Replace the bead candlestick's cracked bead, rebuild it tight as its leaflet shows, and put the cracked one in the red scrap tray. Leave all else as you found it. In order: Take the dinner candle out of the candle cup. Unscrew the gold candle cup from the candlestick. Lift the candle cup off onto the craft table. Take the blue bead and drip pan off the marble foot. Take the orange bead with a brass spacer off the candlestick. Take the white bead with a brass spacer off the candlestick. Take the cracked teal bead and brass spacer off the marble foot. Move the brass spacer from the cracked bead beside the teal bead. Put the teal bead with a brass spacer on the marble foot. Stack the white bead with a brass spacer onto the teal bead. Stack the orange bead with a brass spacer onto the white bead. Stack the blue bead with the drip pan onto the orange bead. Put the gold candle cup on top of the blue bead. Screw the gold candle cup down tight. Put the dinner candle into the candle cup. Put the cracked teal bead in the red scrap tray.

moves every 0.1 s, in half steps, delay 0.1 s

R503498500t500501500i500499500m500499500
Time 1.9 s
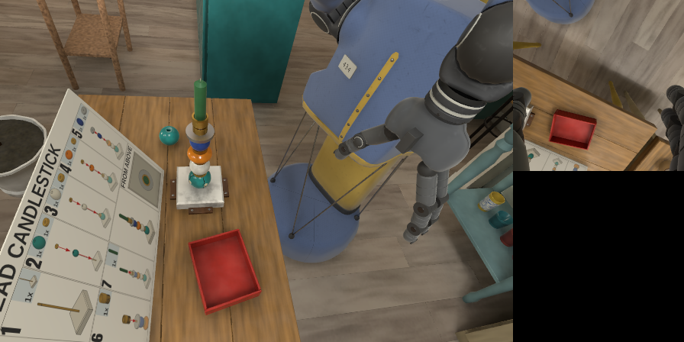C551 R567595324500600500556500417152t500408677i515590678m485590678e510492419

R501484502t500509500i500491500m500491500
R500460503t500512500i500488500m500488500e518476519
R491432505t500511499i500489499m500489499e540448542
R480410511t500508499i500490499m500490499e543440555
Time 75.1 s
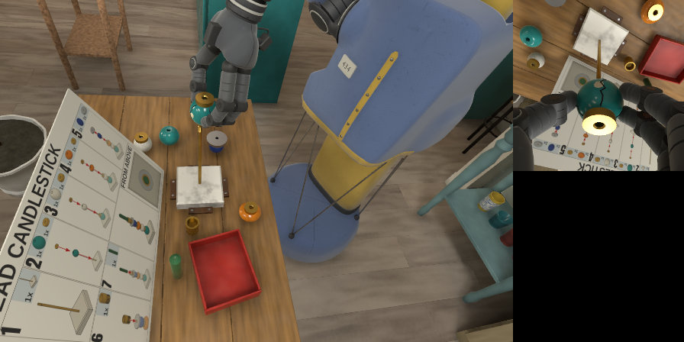C551 R490595362472594481556500417046t500465676i515533677m485534678e478491478

R577572528e494510474
R574582527e489516465
R566592524e482526453
R556598521e478534445
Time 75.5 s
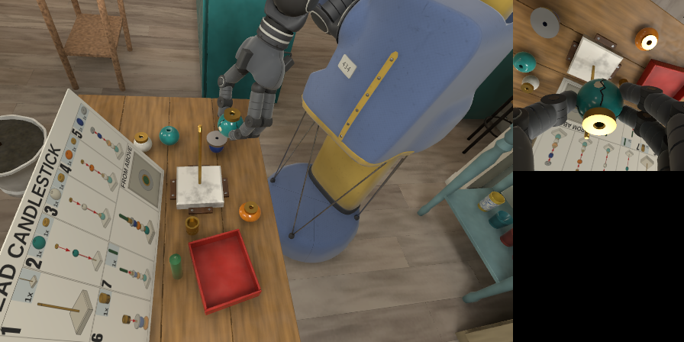C551 R505612368471594481556500417046t500465676i515533677m485534678e477494470

R547602516e478540438
R540604514e478546432
R530608512e476552429
R523608509e474560428
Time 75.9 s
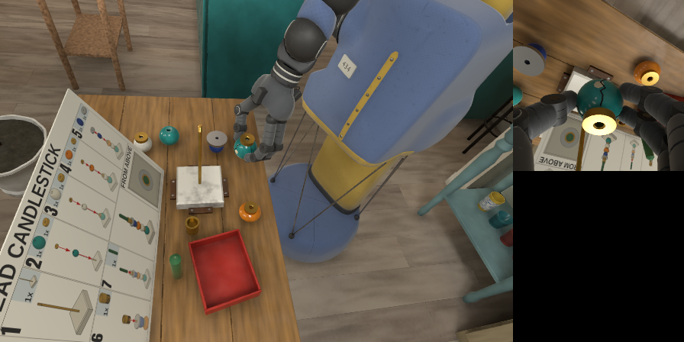C551 R514634371471594481556500417046t500465676i515533677m485534678e474502454

R515598506e475562435
R508584504e478558448
R504556502e483542467
R503530500e489526483
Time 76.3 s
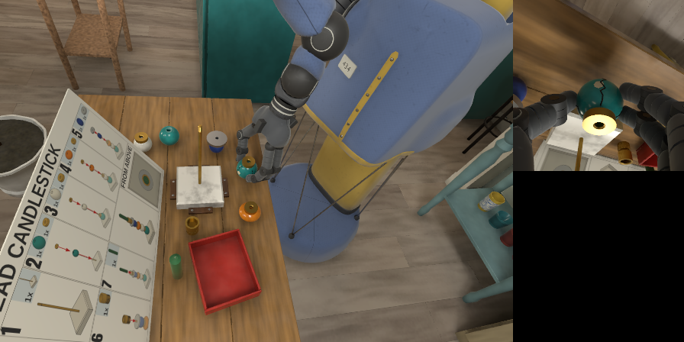C551 R516654372472594481556500417046t500465676i515533677m485534678e470513442

R503508500
hold
hold
hold
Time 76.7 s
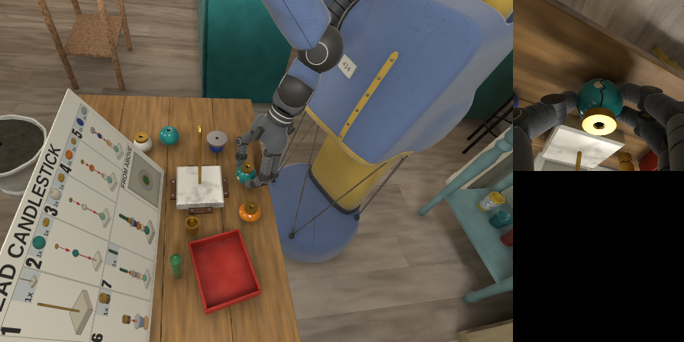C551 R516657372472594481556500417046t500465676i515533677m485534678e470514441

hold
R502498499t500509498i500494499m500493499
Rt500503500i500498500m500498500
Rt500499500i500501500m500501500
R502498499502500499500t500498500i500502500m500502500
R500490497507500489500t500497500i500503500m500503500
R499480498515500480500t500502500i500499500m500498500
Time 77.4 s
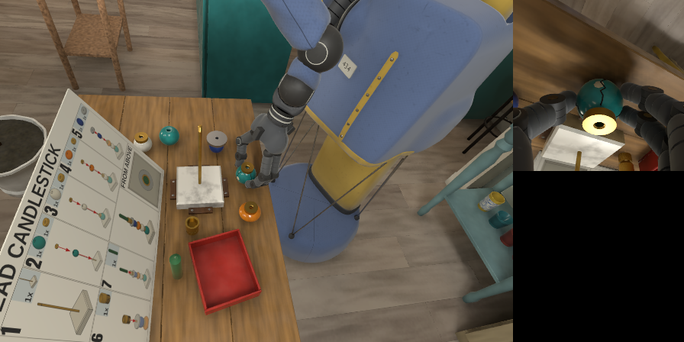C551 R516656372472594481556500417049t500463677i515534678m485536678e470514442

R496472498517500473500t500508498i500495499m500494499
R496472495518500472500t500512497i500491498m500491498
R498472494518500472500t500511497i500491498m500491498
R499476496517500476500t500506499i500494499e480514529
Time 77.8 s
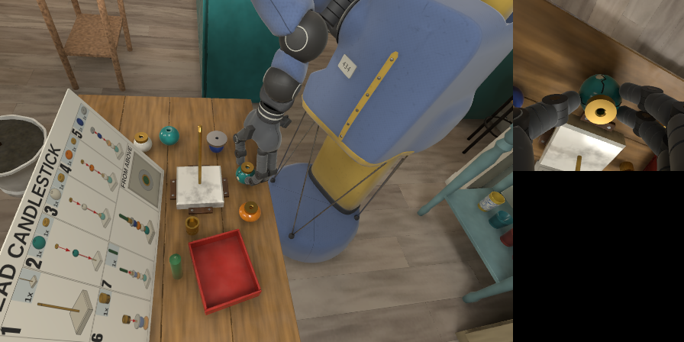C551 R516652372488599492556500417040t500469675i515532677m485531677e463517452

R500484497510500484500t500500501i500499501m500499501e488508520
Rt500494503i500503502m500503502
hold
hold
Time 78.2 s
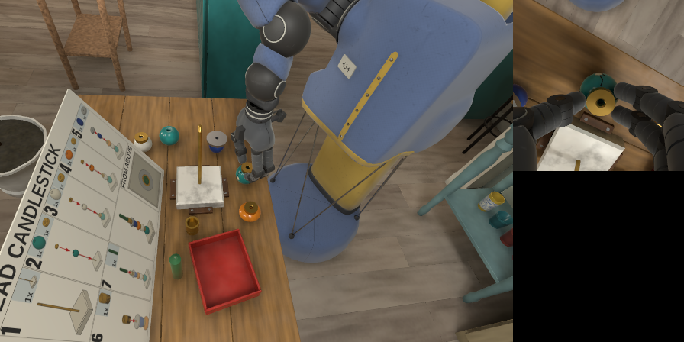C551 R516649372500600500556500417033t500472675i515528677m485528677e461518455

hold
R502498499t500502500i500499500m500498500
R500498497
Rt500506498i500496499m500496499
Rt500505500i500495500m500495500
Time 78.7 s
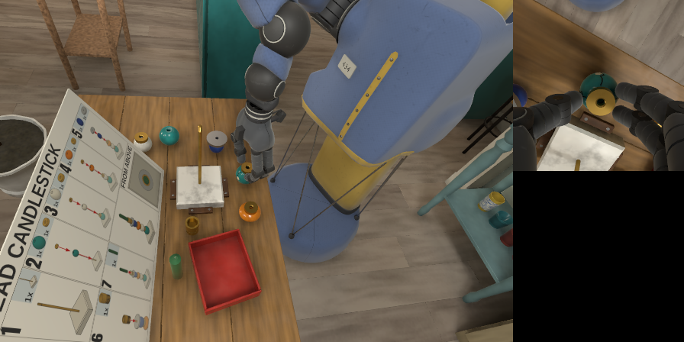C551 R515649372500600500556500417035t500470677i515529678m485528678e461518455

Rt500504500
Rt500503501i500496501m500496501
Rt500499500i500501500m500495500
Rt500502499i500499499m500498499
